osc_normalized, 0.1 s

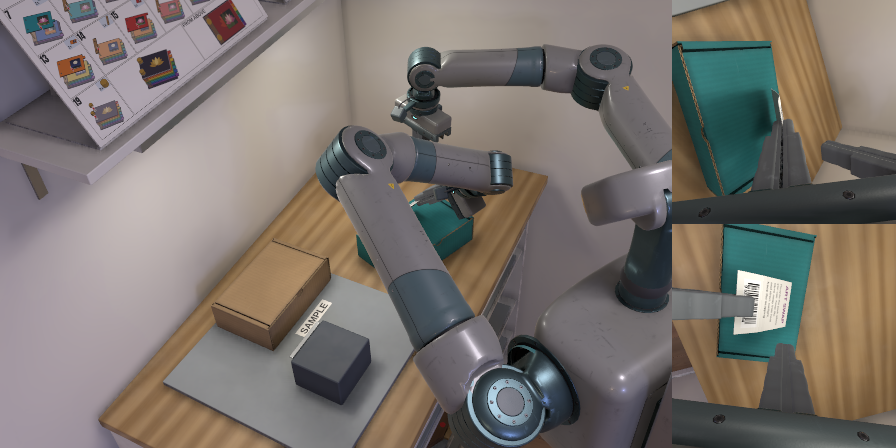R 719 -118 193, 7 2 -100, 99 13 8, 0. L 655 -77 164, 74 10 -67, 66 8 74, 0. Base. Camera -317 650 1161, 67 -35 -66, -53 -84 -9

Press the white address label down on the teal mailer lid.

[-0.012, 0.068, -0.093, 0.000, 0.000, 0.000, 0.99, -0.020, -0.006, -0.068, 0.000, 0.000, 0.000, 0.99, 0.000, 0.000, 0.000]
